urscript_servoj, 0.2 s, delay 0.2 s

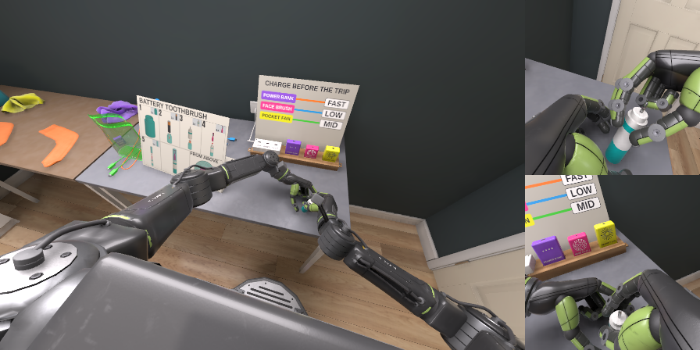R joints 25 34 -65 122 -13 -74 126, 439 -53 71, 41 57 -71, 81 -59 0, 14, tips 15 33 123, 23 58 124, 7 66 126, -10 43 56, -22 42 51. L joints 53 13 -72 51 120 -63 -30, 445 -53 22, -66 -39 -64, -51 86 0, 56, tips 14 -11 124, 24 -82 125, 6 -81 125, -10 -42 63, -22 -40 56. Torso joints 457. Base. Camera 96 20 619, 59 17 -79, 27 -96 0
servoj([0.4304, 0.5997, -1.1409, 2.1341, -0.2330, -1.2997, 2.2028]) # right
rq_move(219) # right
set_thumb([0.015, 0.033, 0.123]) # right
set_index([0.023, 0.058, 0.124]) # right
set_middle([0.007, 0.066, 0.126]) # right
set_ring([-0.010, 0.043, 0.056]) # right
set_little([-0.022, 0.042, 0.051]) # right
servoj([0.9234, 0.2230, -1.2559, 0.8814, 2.0870, -1.1012, -0.5322]) # left
rq_move(106) # left
set_thumb([0.014, -0.011, 0.124]) # left
set_index([0.024, -0.082, 0.125]) # left
set_middle([0.006, -0.081, 0.125]) # left
set_ring([-0.010, -0.042, 0.063]) # left
set_little([-0.022, -0.040, 0.056]) # left
set_torso([0.457])
set_base([0.000, 0.000, 0.0000])

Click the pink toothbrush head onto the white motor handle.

rq_move(220) # right
set_thumb([0.014, 0.034, 0.123]) # right
set_middle([0.007, 0.065, 0.126]) # right
set_ring([-0.011, 0.043, 0.056]) # right
servoj([0.9339, 0.2229, -1.2507, 0.8719, 2.0896, -1.1152, -0.5318]) # left
rq_move(107) # left
set_middle([0.006, -0.082, 0.125]) # left
set_ring([-0.010, -0.041, 0.065]) # left
set_little([-0.022, -0.040, 0.059]) # left
